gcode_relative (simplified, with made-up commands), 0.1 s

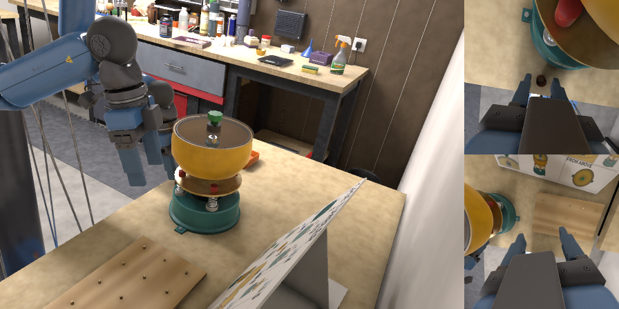R 523 -52 234, 24 9 -97, 34 -94 0, 70. L 388 223 45, 34 0 -94, 2 -100 0, 42. Camera 904 -464 572, -40 79 -47, 85 51 12

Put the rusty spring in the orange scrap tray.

T2 G91 G1 X0.2 Y0.1 Z-4.3
